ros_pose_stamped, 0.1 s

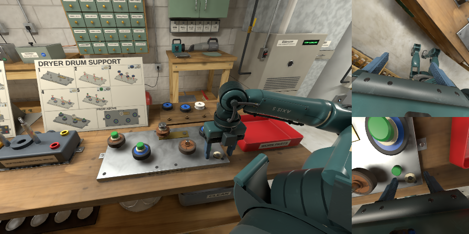R 268 -353 29, -1 0 -100, -47 -88 1, 69. L 309 271 302, 0 1 -100, 0 -100 -1, 110. Base. Head -37 34. Camera 100 -53 389, 66 -49 -56, -60 -80 0
right_pose: {position: {x: 0.2677, y: -0.3534, z: 0.0286}, orientation: {x: 0.971, y: -0.241, z: -0.004, w: 0.002}}
right_gripper: {position: 0.0686}
left_pose: {position: {x: 0.3094, y: 0.2711, z: 0.3019}, orientation: {x: -1.000, y: 0.000, z: 0.001, w: 0.003}}
left_gripper: {position: 0.1100}
base: {forward: 0.0000, left: 0.0000, turn_left: 0.000}
head: {pan: -0.640, tilt: 0.600}

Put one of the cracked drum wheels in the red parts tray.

right_pose: {position: {x: 0.2677, y: -0.3534, z: 0.0376}, orientation: {x: 0.971, y: -0.240, z: -0.004, w: 0.002}}
base: {forward: -0.0001, left: 0.0000, turn_left: 0.000}
head: {pan: -0.638, tilt: 0.600}
